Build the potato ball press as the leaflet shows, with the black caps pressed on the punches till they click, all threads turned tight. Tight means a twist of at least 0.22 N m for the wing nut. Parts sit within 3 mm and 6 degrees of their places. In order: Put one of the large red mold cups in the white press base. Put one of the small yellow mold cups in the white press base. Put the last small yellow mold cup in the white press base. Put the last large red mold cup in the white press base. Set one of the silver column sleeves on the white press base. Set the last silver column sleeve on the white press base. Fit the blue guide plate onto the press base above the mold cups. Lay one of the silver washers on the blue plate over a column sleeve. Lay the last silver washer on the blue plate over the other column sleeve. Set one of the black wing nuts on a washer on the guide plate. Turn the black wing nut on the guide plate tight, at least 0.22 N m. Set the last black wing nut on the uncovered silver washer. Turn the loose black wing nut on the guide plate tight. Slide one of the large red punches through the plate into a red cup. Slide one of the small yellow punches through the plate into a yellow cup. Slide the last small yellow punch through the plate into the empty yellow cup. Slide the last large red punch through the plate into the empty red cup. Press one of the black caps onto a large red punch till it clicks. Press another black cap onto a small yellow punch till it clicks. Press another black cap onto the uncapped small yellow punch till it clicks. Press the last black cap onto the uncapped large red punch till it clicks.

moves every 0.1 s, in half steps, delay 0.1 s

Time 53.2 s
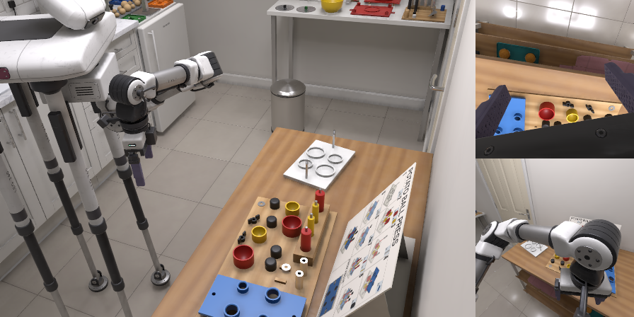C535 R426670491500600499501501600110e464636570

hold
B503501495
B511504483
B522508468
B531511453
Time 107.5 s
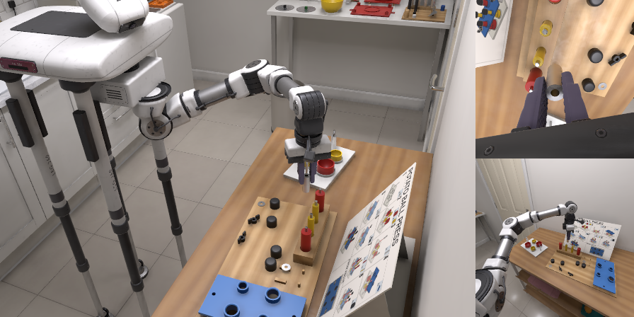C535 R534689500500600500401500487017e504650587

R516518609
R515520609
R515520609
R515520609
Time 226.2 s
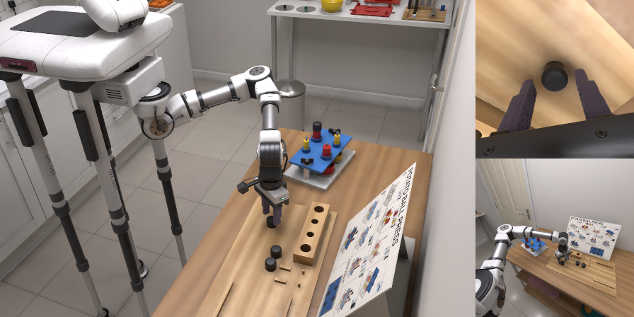C535 R509732503500600500449500586046e506663594

R500524500
hold
hold
hold
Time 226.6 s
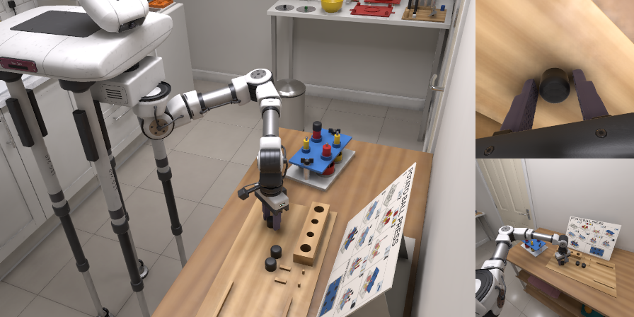C535 R509735503500600500449500586031e506664594

R500500500
R500496500
R500480500
R504458503
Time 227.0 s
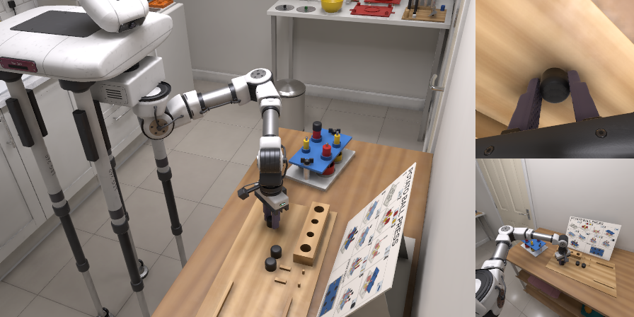C535 R509733503500600500449501586031e506663594

R510430512500494500500
R520410524500486500500
R532408541500478500500
R542418555500472500500
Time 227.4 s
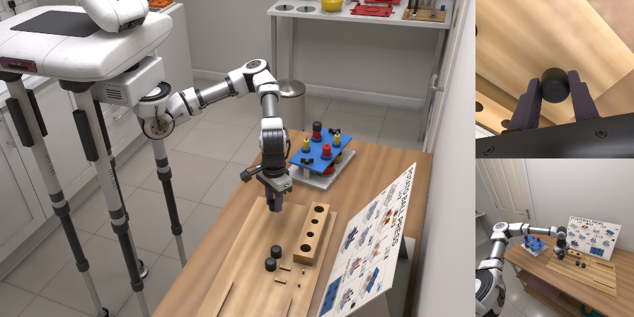C535 R514716509501600499441501581031e502655599

R552434568500466500500
R558448575500462500500
R563458580500458500500
R565468583500458500500
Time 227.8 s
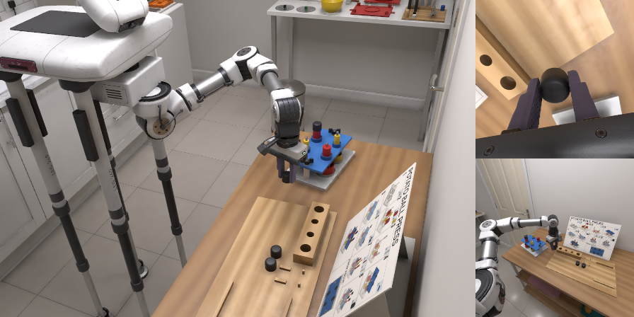C535 R526704524501600499421501561031e496649611

R564476585500458500500
R566482585500456500500
R566486585502456500500
R566490585502456500500
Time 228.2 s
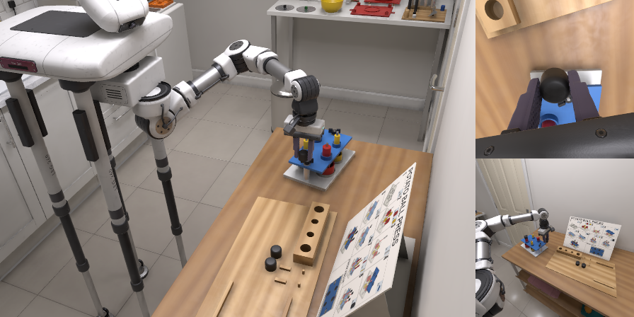C535 R540699543500600499406501533031e490648619

R566492587500456500500
R568492587500456498500
R568490585500456498500
R566490585500454500500
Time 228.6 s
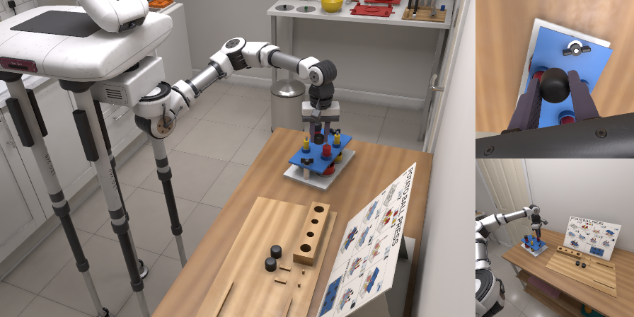C535 R555697562501600499400501500031e488648623

R566490587500456500500
R565492583500458500500
R552496564502466498500
R534502544502478498500
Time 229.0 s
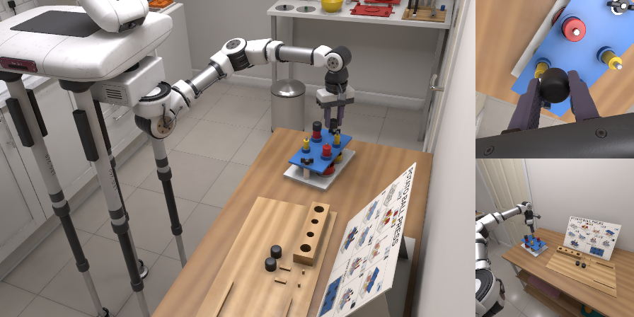C535 R568696579500600499405500469031e488649622

R516502522500490498500
R505500505500496500500
hold
hold
